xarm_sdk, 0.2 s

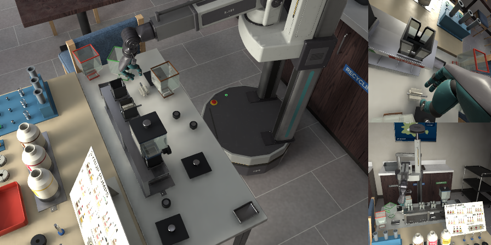R 672 126 149, -46 -3 -89, 88 -15 -45, 28, tips 15 23 123, 24 67 123, 6 64 123, -9 32 78, -18 32 70. Base. Camera 617 1307 1322, -9 -59 -80, -99 16 -1
arm.set_servo_cartesian([672.1, 125.9, 149.3, -153.1, 5.5, 83.1])
arm.set_gripper_position(252)
arm.move_thumb(15.2, 22.8, 122.5)
arm.move_index(23.8, 66.9, 123.4)
arm.move_middle(6.3, 64.0, 123.0)
arm.move_ring(-8.5, 31.5, 78.3)
arm.move_little(-18.2, 32.1, 70.1)
base.move(0.0, 0.0, 0.0)

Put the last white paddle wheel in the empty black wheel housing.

arm.set_servo_cartesian([658.9, 112.3, 108.7, -151.5, 2.0, 98.5])
arm.set_gripper_position(157)
arm.move_thumb(15.2, 29.8, 122.5)
arm.move_index(23.8, 61.2, 122.8)
arm.move_middle(6.3, 61.5, 123.0)
arm.move_ring(-8.6, 30.7, 77.1)
arm.move_little(-17.9, 32.5, 69.9)
base.move(-0.2, -0.2, 0.0)
